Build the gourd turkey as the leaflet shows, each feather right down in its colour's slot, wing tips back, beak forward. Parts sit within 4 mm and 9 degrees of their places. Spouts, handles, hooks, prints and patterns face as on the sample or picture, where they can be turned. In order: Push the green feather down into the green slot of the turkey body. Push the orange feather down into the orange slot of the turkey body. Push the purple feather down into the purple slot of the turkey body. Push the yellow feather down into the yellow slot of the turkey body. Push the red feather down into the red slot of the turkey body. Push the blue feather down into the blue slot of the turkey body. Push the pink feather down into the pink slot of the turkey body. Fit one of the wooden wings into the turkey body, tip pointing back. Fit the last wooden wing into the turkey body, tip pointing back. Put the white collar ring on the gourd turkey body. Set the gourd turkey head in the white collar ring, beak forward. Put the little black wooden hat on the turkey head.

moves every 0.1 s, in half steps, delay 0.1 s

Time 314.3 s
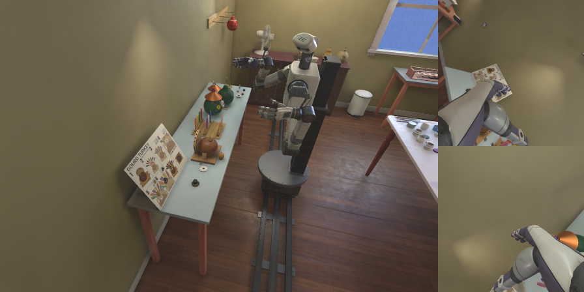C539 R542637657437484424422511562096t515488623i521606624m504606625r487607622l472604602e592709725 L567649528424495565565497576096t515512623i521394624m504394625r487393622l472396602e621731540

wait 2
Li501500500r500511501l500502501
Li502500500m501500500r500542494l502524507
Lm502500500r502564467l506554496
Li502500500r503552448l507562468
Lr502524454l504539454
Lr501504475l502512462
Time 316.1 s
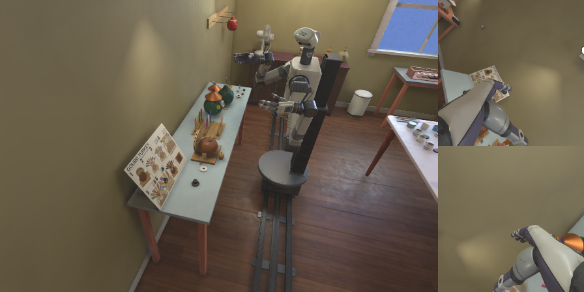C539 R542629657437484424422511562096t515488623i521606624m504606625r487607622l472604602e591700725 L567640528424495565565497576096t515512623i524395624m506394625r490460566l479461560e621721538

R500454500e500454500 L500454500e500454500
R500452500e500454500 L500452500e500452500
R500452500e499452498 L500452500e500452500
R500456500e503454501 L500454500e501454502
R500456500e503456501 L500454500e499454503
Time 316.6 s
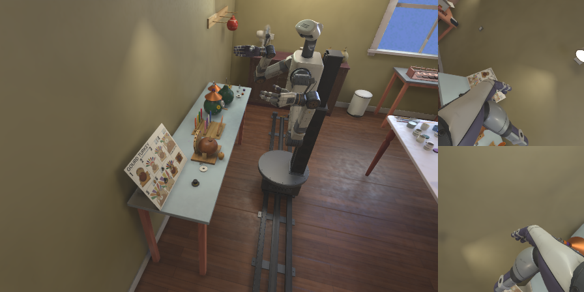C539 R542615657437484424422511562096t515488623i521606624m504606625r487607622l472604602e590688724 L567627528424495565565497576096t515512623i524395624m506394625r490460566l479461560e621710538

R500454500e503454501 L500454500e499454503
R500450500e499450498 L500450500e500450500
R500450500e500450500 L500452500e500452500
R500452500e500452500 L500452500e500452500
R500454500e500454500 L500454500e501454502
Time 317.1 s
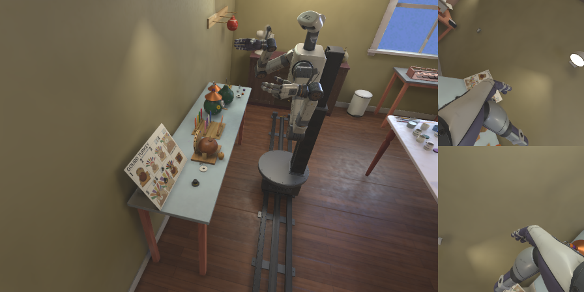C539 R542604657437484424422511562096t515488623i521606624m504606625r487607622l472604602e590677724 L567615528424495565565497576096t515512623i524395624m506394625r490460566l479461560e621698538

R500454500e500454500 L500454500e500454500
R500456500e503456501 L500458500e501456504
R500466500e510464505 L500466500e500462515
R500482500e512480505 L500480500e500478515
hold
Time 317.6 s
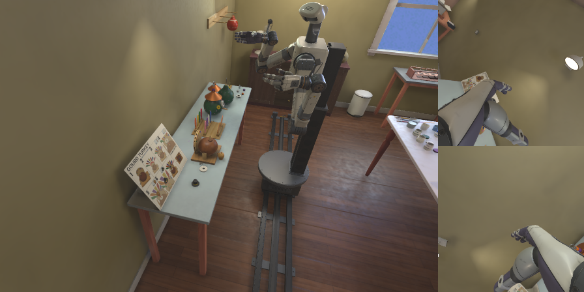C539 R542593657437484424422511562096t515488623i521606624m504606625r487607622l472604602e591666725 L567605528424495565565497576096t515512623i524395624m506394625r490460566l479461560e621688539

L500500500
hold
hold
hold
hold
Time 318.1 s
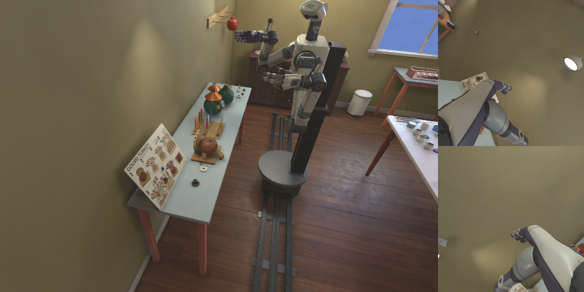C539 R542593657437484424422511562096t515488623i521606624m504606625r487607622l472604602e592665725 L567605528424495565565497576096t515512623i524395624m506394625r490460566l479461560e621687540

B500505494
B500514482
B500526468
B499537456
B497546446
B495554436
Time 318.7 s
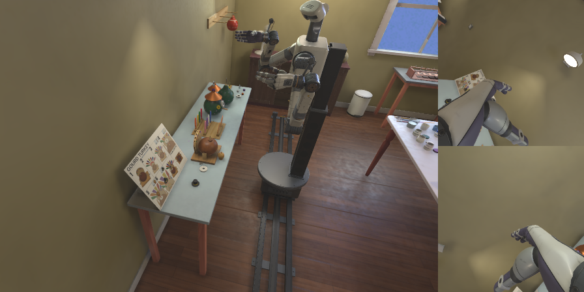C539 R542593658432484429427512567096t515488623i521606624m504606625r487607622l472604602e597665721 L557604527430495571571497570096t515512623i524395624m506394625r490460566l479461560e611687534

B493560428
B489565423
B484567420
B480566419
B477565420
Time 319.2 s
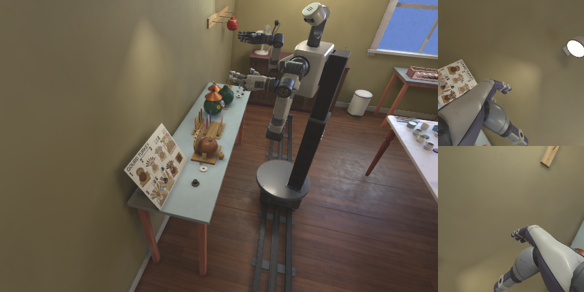C539 R545593654416484448447512584096t515488623i521606624m504606625r487607622l472604602e615665702 L526605525450495586587497550096t515512623i524395624m506394625r490460566l479461560e582687518

B475560423
B474553430
B475545437
B476537447
B480528458
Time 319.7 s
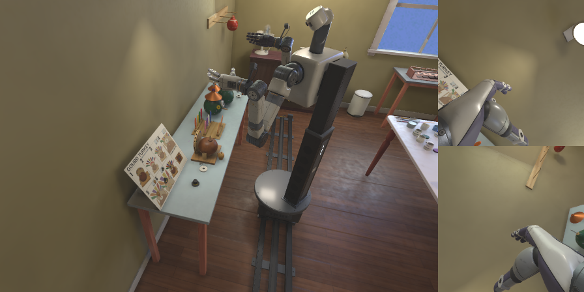C539 R556593647405484472470511595096t515488623i521606624m504606625r487607622l472604602e636665676 L504605527474495596597497526096t515512623i524395624m506394625r490460566l479461560e556687507

B486520470
B493510484
hold
hold
hold
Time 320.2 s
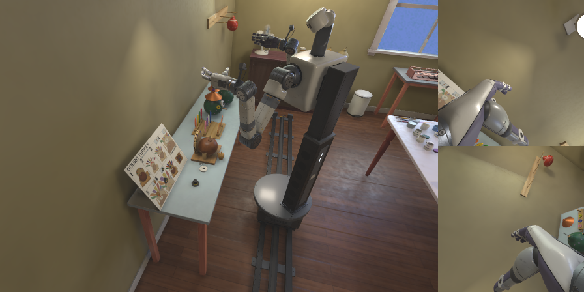C539 R562593644403484481479511597096t515488623i521606624m504606625r487607622l472604602e644665665 L498605529483495598599497517096t515512623i524395624m506394625r490460566l479461560e548687504

hold
hold
hold
hold
hold
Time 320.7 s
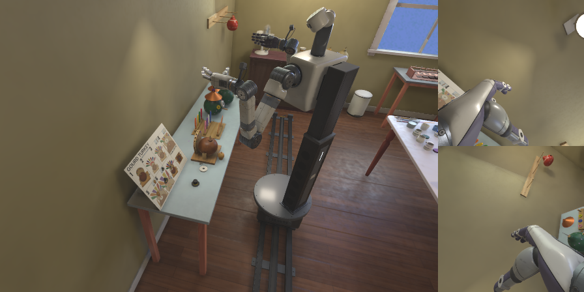C539 R562593645403484481479511597096t515488623i521606624m504606625r487607622l472604602e644665666 L499605529483495598599497517096t515512623i524395624m506394625r490460566l479461560e548687504

L498512513494502500500t500489501i500515501m500512500
L492528528488502502500
L484550549477504501500t500487501i500513500m500512500
L479566567471506501500t500488500i500510500m500512500
L477576580465508502500t500487500i500512500m500512500
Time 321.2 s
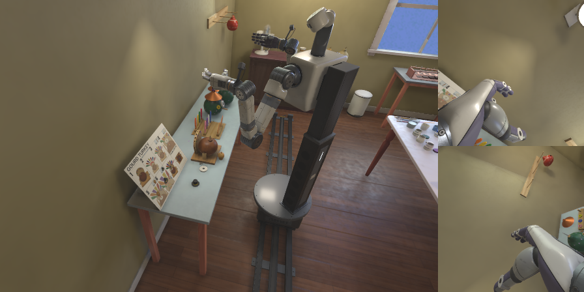C539 R562593645403484481479511597096t515488623i521606624m504606625r487607622l472604602e644665666 L498609534484502599599499516078t515501624i524410625m506406625r490460566l479461560e550688505

L476582585463508503500t500488500i500512500m500512500
L475584587461508504500t500489500i500511500m500512500
L477584587461508502500t500489500i500512500m500512500
L475584587461508502500t500490500i500512500m500512500
L475584587463508501500t500491500i500506500m500510500
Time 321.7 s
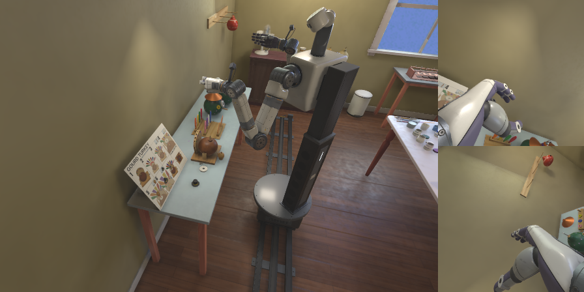C539 R562593645403484481479511597096t515488623i521606624m504606625r487607622l472604602e644665666 L492630554491531595600504508043t515483624i524427626m506424625r490460566l479461560e557691507

L475584589463508501500t500492500i500504500m500505500
L475584589463508501500t500497500m500504500
L475584589461508504500t500496500
L475584587461508504500t500496499i499503499m500504499r500500499l500500499
L475584589461508504500t500498500i500500499m501500500r500499500
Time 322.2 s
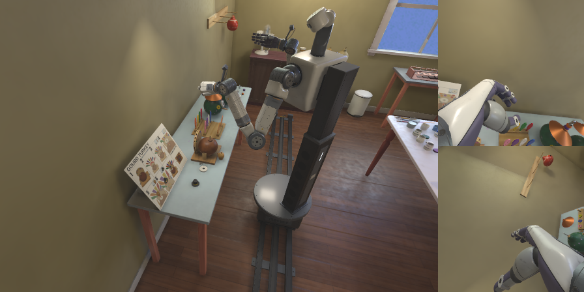C539 R562593645403484481479511597096t515488623i521606624m504606625r487607622l472604602e644665666 L486651574497558581600506499024t515474625i524435626m506434626r490460566l479461560e555690506

L473586590461508502500i500499500
L473586590461506502500
L475584589463506503500e449490545
L476584591463508503500e450490555
L476586591463508503500
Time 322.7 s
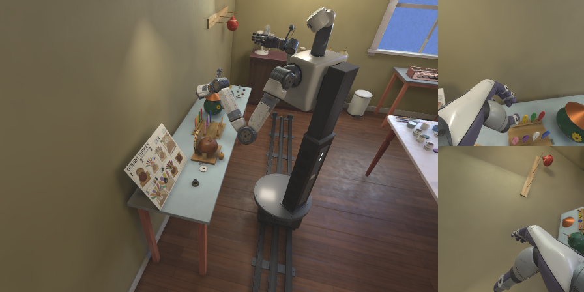C539 R562593645403484481479511597096t515488623i521606624m504606625r487607622l472604602e644665666 L480672595500581559599506491022t515472624i524434625m507435625r490459566l479461559e544687512

L476586591461508502500
L476586591461508504500
L476586593463508503500
L478588591463508503500r500501500
L478586586465508502500
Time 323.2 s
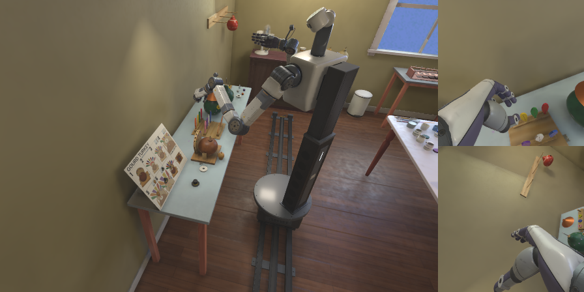C539 R562593645403484481479511597096t515488623i521606624m504606625r487607622l472604602e644665666 L474693615502595531598504482022t515472625i524434625m507435625r490459566l479461559e533684529

L482582577467508502500
L489568552477506501500l500500501
L495552525488502502500
L500532506
hold
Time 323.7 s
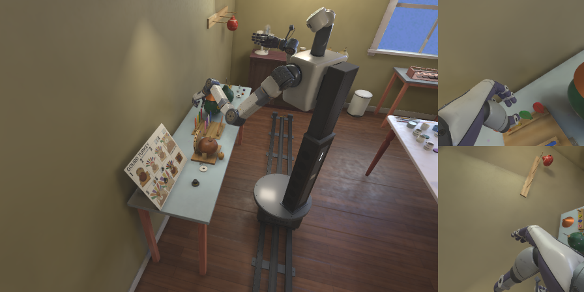C539 R562593645403484481479512597096t515488623i521606624m504606625r487607622l472604602e644665666 L470711630502600508597500476022t515472625i524434625m507435625r490460566l479461560e530682547

hold
L500500500
hold
L500506500
L497518499
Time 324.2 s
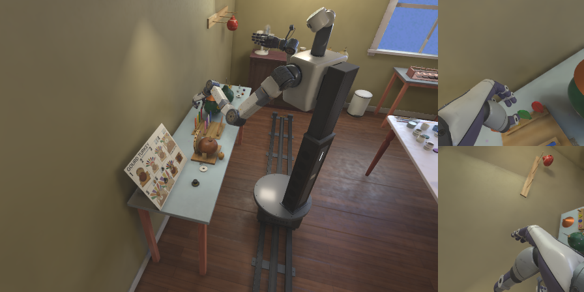C539 R562593645403484481479511597096t515488623i521606624m504606625r487607622l472604602e644665666 L470713630502600508597500477022t515472625i524434625m507435625r490460566l479461560e531682547

L497532499
L496546501
L498552501499500498500
L500552500
L500544500t500497500i500501500m499502500
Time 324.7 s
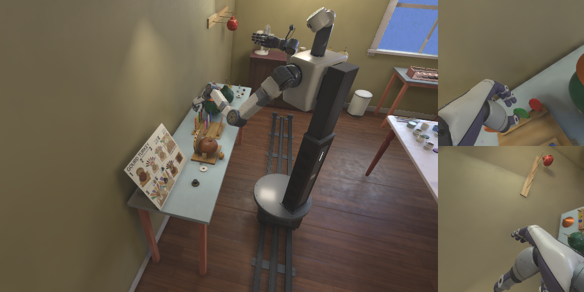C539 R562593645403484481479511597096t515488623i521606624m504606625r487607622l472604602e644665666 L470721630502600508597500477022t515472625i524434625m507435625r490460566l479461560e532683547

L500536500t501492498i499504499m499504499r500499498l500500498
L500526500t500497499i500501499m500502499r500499500l500500499
Lt500493498i500504499m500504499r500500499l500500499
Lt500502500i500499500m501500500r500500501l501500501
L500500500t500496499i500502500m500503499r500500499l501500499
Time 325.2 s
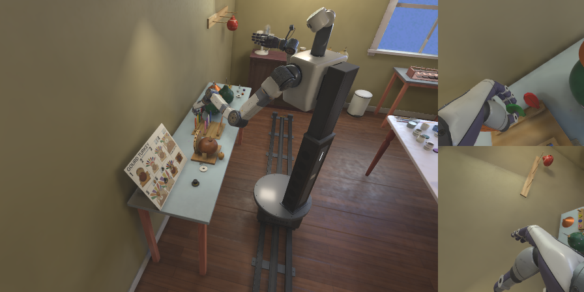C539 R562593645403484481479511597096t515488623i521606624m504606625r487607622l472604602e644665666 L470728630503600508597499477014t515466623i524437624m506438625r490460565l478461559e534685547

Lt501491497i499504499m500504498r500500497l501500497
Lt501488497i499506499m499505498l501500497
Lm499504499r500500497l500500497
Li500503499m500504499r500500497l500500498
Lt500495498i500504499l500500498
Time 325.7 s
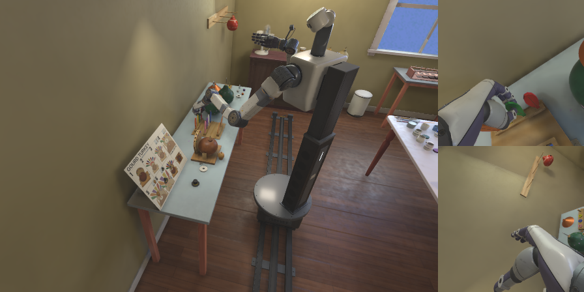C539 R562593645403484481479511597096t515488623i521606624m504606625r487607622l472604602e644665666 L470729630503600508597499477002t516458621i523441624m506442623r490460562l479461556e534685547

L500496500t500494498m500505499r500500497l500499498
L500484500l500499498
L500468500t500493498i499504499r500499497l500499498
L500454500502500499500l500499498
L499442498504500499500t501492497i499505499
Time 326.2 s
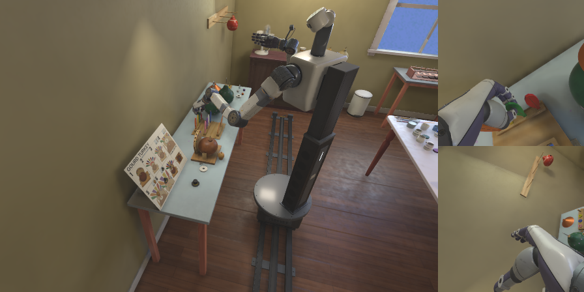C539 R562593645403484481479511597096t515488623i521606624m504606625r487607622l472604602e644665666 L470726630503600508597499477001t516459622i523442624m506443624r490460559l479460553e533684547

L499422498508500498500m500505498r499499499l500499499e479488488
L498402494512500498500t501492497l500499499e476484484
L497388482516500497500
L496388466520500496500t500491497i500505498r500499499
L495404437523500493500
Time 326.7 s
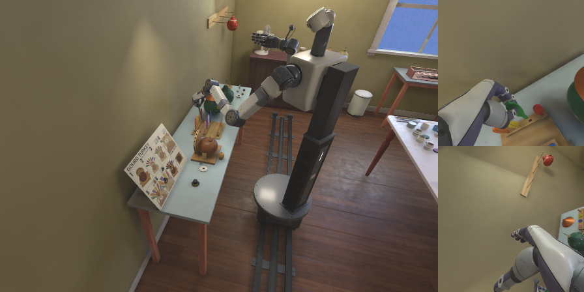C539 R562593645403484481479511597096t515488623i521606624m504606625r487607622l472604602e644665666 L470706629503599516597500477001t516459622i523442625m506443624r490458557l478458551e529682544

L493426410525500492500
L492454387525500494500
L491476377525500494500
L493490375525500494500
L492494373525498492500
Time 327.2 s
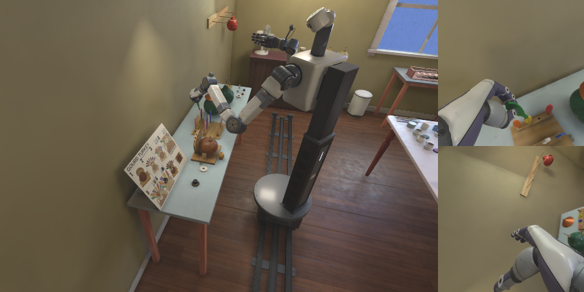C539 R562593645403484481479511597096t515488623i521606624m504606625r487607622l472604602e644665666 L469690608508593535597501477001t516458622i523442624m506443624r490458556l478458551e531682523

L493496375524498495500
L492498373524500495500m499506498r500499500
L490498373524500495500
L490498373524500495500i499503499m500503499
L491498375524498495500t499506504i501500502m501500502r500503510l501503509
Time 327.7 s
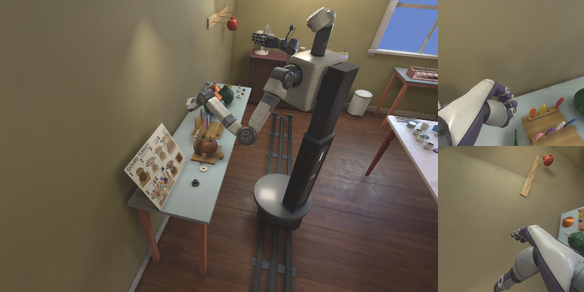C539 R562593645403484481479511597096t515488623i521606624m504606625r487607622l472604602e644665666 L467689579511584553597501477000t516454621i523445624m506447623r490457556l478458551e545683500

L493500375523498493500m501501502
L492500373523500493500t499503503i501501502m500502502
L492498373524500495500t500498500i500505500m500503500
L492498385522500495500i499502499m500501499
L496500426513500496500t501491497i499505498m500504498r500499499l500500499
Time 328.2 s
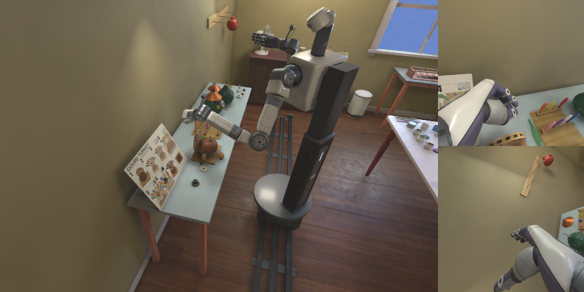C539 R562593645403484481479511597096t515488623i521606624m504606625r487607622l472604602e644665666 L466688550514572568598501478000t515459625i524446626m506448626r490460566l479461560e557682490

L497500471506500498500t501490497m499505498r500500497l501500497
Lt500496499i500501500m500503500
Lm500502499r500500497l501500497
L500500500t500498499i500499500
Lt500508502i501488503m499507493
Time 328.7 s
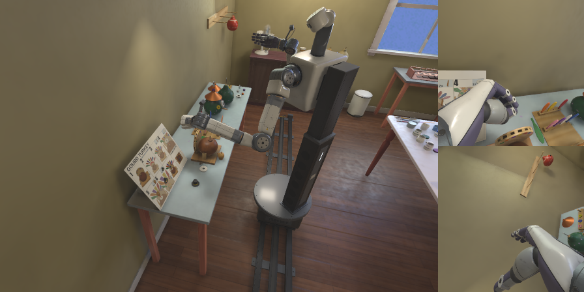C539 R562593645403484481479512597096t515488623i521606624m504606625r487607622l472604602e644665666 L465687540515567573598501479000t515457624i524447625m507449626r490460563l479461557e559682488

Lt500525504i499471504m498514477r500500501l500500501
Lt497546501i496458501m499512460r500500502
Lt500540498i494464497m500502458l500500503
Lt501528496i495476495m501495473r500500502l500500502
Lt501517496i494487496m501495489r500500502l500500502
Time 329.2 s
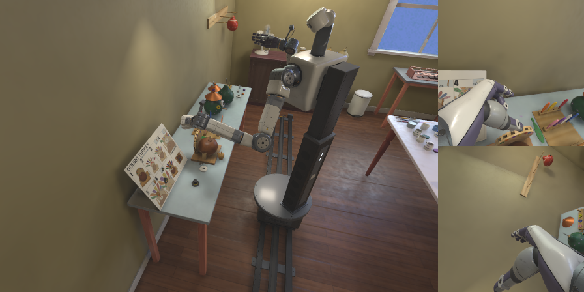C539 R562593645403484481479511597096t515488623i521606624m504606625r487607622l472604602e644665666 L465687540515567573598501479035t514488628i522413629m505463593r490460563l479461557e559682488

Lm501498497r500500502
hold
Lt500496501i499504501
L501506510499506503500t501485500i500512501
L502514520497514505500t500484499i500512501
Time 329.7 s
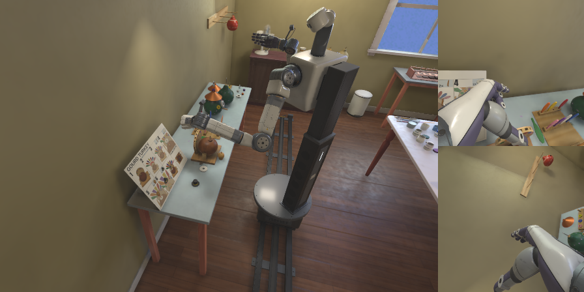C539 R562593645403484481479511597096t515488623i521606624m504606625r487607622l472604602e644665666 L465687540515567573598501479070t515511623i515396624m506457575r490460566l479461559e559682488

L501526537494526508500t500487496i500510499
L502534547491534511500t500490490i500510489
L501538556490538514500t501489484i501512483
L503540558490538514500t501490487i501510484
L503540558490538514500t501488491i501509491
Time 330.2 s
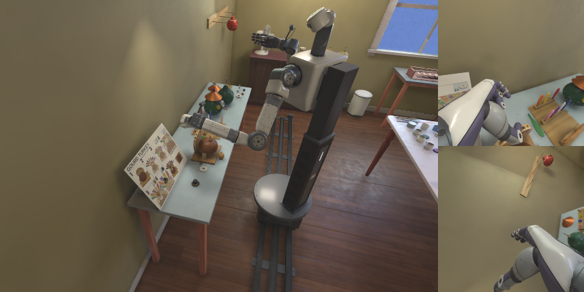C539 R562593645403484481479511597096t515488623i521606624m504606625r487607622l472604602e644665666 L466694549525572565591506459036t516489615i515418616m506457575r490460566l479461559e553681491

L503540558490540514500t501490497i501511497
L503538558490540514500t501487499i501512500
L503538558490538514500t500497500i500500499
L504540560490538514500t499500499i500501499m500500498r500500499l500500499
L504540560490538514500t500501500i501504500m500500499r499500500l500500501
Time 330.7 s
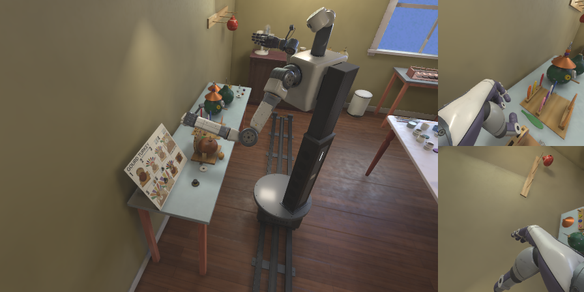C539 R562593645403484481479511597096t515488623i521606624m504606625r487607622l472604602e644665666 L467703562535580548572510431013t517473606i517432608m506457575r490460566l479461559e543680496

L504538560490540516500i500504501r499500500
L506540559490540514500t501497501i501504501m500500501r500500501l500500501
L506540559490538514500i500501500
L505542557488538514500t500497499i500504499m500499500r501500499l500500499
L504544555490538516500t500499500i500501500r500500499
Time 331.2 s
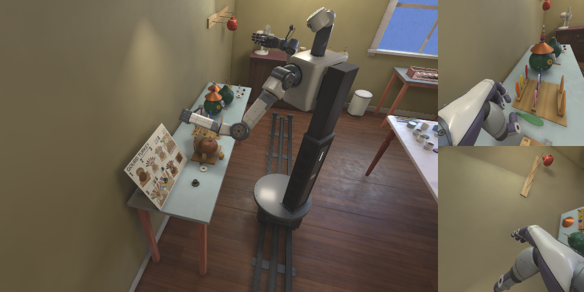C539 R562593645403484481479511597096t515488623i521606624m504606625r487607622l472604602e644665666 L468712574538587531548510413012t517473607i518435608m506457574r490460566l478461560e532677506

L505548551490540516500t500499499i500502499
L505556544490540514500t500499500i500500501m500500501r500500501
L506562540490540514500t500499499i500502499m500501500r500499500
L504572532490538514500t500499500i500500501m500500501r500500501
L503576524490536514500
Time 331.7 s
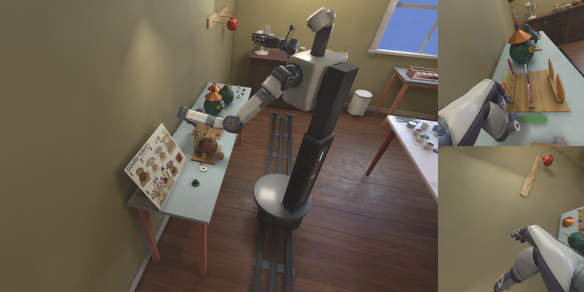C539 R562593645403484481479511597096t515488623i521606624m504606625r487607622l472604602e644665666 L469726586534594509513505401008t517470606i518437608m506456574r490460566l478461559e524675520

L502570512493526511500i500499500
L502554506495516506500
L500532500
L500514500
L500504500501500502500
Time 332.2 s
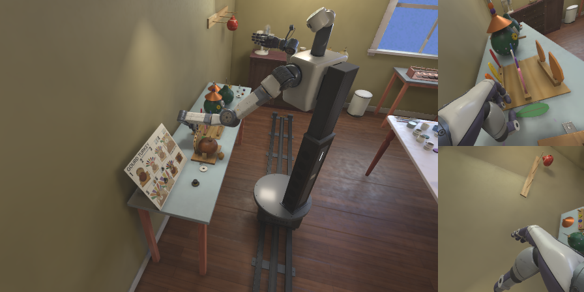C539 R562593645403484481479511597096t515488623i521606624m504606625r487607622l472604602e644665666 L469740589528596498493500400008t517469606i518436608m506456574r490460566l478461559e521674532

hold
hold
L498514501
L497530499
L498542501
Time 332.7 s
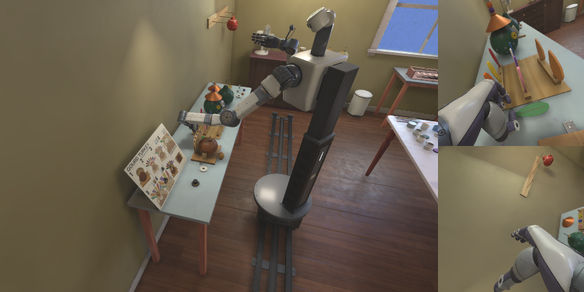C539 R562593645403484481479511597096t515488623i521606624m504606625r487607622l472604602e644665666 L469741589527596498493500400008t517469606i518436608m506456574r490460566l478461559e521674532

L497542499499500503500
L498536501
L500530500
L500524500
L500522500
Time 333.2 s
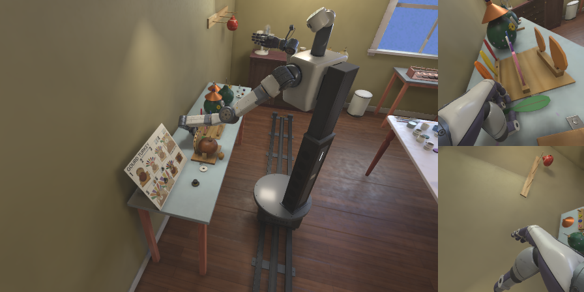C539 R562593645403484481479511597096t515488623i521606624m504606625r487607622l472604602e644665666 L469750588527596498493500400008t517469606i518436608m506456574r490460566l478461559e520673538

L500514500
hold
L499504498500500500500
Lt500495500i500503501
hold
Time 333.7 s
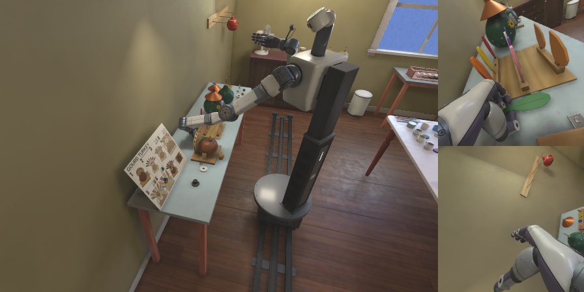C539 R562593645403484481479511597096t515488623i521606624m504606625r487607622l472604602e644665666 L469753589526596498493500400008t517469606i518437607m506456574r490460566l478461559e519672541

Li500504501
Li500504501
Lt500499500i500504501
Lt500499500i500504500
Lt500503500i500501500
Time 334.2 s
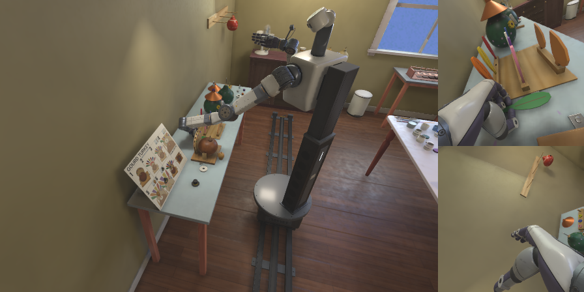C539 R562593645403484481479511597096t515488623i521606624m504606625r487607622l472604602e644665666 L468753589526596499493500400000t517464606i518442608m506456574r490460566l478461559e519671542

Lt500500499i500502499m500500499r500500499
Lt501498498i501503498m500500497r500500497l501500497
L501498497t501496498i501504498
L501492497m500500497r500500497
L502486499t500497499m500500497r500500497l501499498
